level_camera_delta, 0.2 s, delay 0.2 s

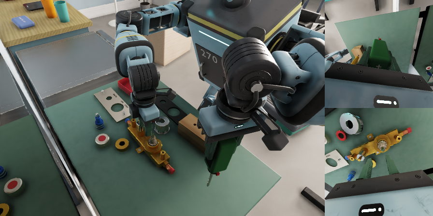R -47 543 468, -1 100 0, 46 0 -89, 38. L 133 380 266, 1 100 1, -96 1 -28, 42. Base. Camera 1517, 1 69 72, 100 -2 0

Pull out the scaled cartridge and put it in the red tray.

R525534495500500500500 L500499500500500500488
